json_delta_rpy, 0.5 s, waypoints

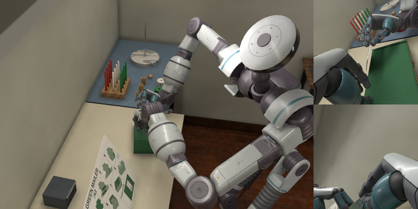R 467 -449 982, 56 83 -1, 66 -44 61, 0, tips 22 48 152, 30 64 155, 6 66 154. L 529 -309 950, 0 -6 -100, -13 99 -6, 19, tips 21 -39 153, 30 -78 155, 6 -78 154. Base. Camera 1076 1097 2243, -32 -73 -60, -92 38 3

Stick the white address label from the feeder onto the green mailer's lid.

{"right": {"position": {"x": -19.2, "y": 8.4, "z": -20.2}, "rotation": {"roll": -0.1, "pitch": -0.4, "yaw": 0.0}, "thumb": {"thumb_x": 1.8, "thumb_y": 8.3, "thumb_z": -2.7}, "index": {"index_x": -0.2, "index_y": -6.3, "index_z": -2.5}, "middle": {"middle_x": 0.4, "middle_y": -2.1, "middle_z": -0.8}}, "left": {"position": {"x": -8.1, "y": -27.7, "z": -6.6}, "rotation": {"roll": -0.7, "pitch": -0.2, "yaw": 0.1}, "thumb": {"thumb_x": 0.0, "thumb_y": -0.3, "thumb_z": 0.3}, "index": {"index_x": 0.0, "index_y": -0.2, "index_z": 0.1}, "middle": {"middle_x": 0.0, "middle_y": -0.3, "middle_z": 0.4}}, "base": {"forward": -0.2, "left": 0.2, "turn_left": 0.0}}
